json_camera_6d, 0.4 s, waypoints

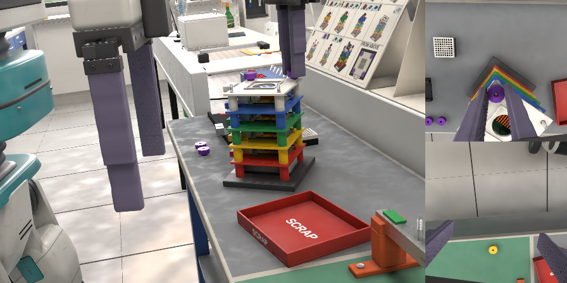R -68 24 508, 11 95 30, 4 -31 95, 128. L 149 -133 970, 10 95 30, 34 25 -91, 25. Base. Camera 379, -11 -95 -30
{"right": {"position": [-0.068, 0.024, 0.508], "rotation": [-0.993, 0.088, 0.074, 0.043, -0.310, 0.950], "gripper": 0.128}, "left": {"position": [0.149, -0.133, 0.970], "rotation": [0.936, -0.194, 0.293, 0.337, 0.254, -0.907], "gripper": 0.025}, "base": [0.000, 0.000, 0.000]}

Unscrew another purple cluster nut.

{"right": {"position": [-0.068, 0.025, 0.508], "rotation": [-0.993, 0.087, 0.074, 0.043, -0.310, 0.950], "gripper": 0.128}, "left": {"position": [0.149, -0.133, 0.969], "rotation": [0.288, -0.319, 0.903, 0.952, -0.009, -0.307], "gripper": 0.021}, "base": [0.000, 0.000, 0.000]}
